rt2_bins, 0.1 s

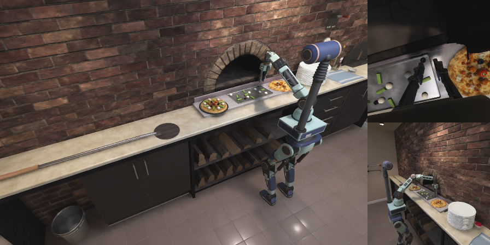R 651 -105 82, 11 0 -99, 1 -100 1, 31. Base. Camera -863 1353 1030, 75 -28 -60, -38 -92 -5

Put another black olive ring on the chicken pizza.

0 129 133 123 128 127 128 198 128 128 128
